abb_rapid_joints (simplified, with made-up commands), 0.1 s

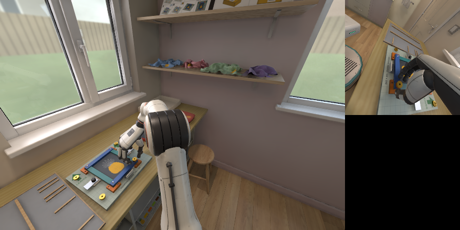R joints 26 22 93 5 98 -152, 558 -113 868, 2 0 -100, 9 100 0, 37, tips 21 37 176, 34 95 178, 9 95 177, -14 57 94, -30 56 85. Torso joints 359. Base. Camera 8 94 1452, 64 -59 -49, -68 -73 0
MoveAbsJ [26.2,21.8,92.5,5.2,97.7,-151.7], v10, fine, tool0;
g_MoveTo 36.6;
Set_thumb [21.3,37.3,176.3];
Set_index [34.0,95.0,177.7];
Set_middle [8.6,95.3,177.5];
Set_ring [-13.7,57.0,93.5];
Set_little [-30.0,55.7,84.7];
Set_torso [359.2];
Set_base [0.0,0.0,0.0];

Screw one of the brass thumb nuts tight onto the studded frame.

MoveAbsJ [25.0,25.4,87.4,-1.5,105.8,-159.6], v300, fine, tool0;
g_MoveTo 36.4;
Set_thumb [21.5,37.4,176.2];
Set_index [34.0,95.6,177.7];
Set_middle [8.6,94.6,177.3];
Set_ring [-13.8,56.9,93.6];
Set_little [-30.0,55.6,84.4];
Set_base [-0.1,0.1,0.0];
